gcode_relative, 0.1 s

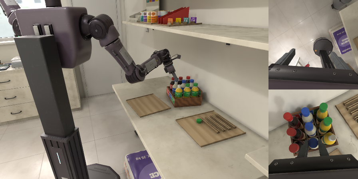R 504 -578 182, 10 -46 -88, -98 -18 -1, 29. L 432 298 507, 0 0 -100, 0 -100 0, 110. Base. Camera -700 -607 647, 87 26 -42, 27 -96 -4

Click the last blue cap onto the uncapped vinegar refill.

T1 G91 G1 X0.2 Y-0.2 Z-6.4 A0.0 B0.0 C0.0 S0.4
